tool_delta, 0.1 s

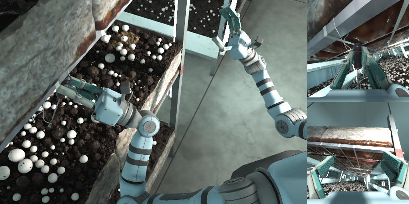R 215 689 861, -66 -74 11, 34 -16 93, 120. L -213 609 517, -84 -53 10, -5 27 96, 20. Camera 2116, 0 79 61, 100 0 0

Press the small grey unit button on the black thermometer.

R500500500 L497500500500500500492
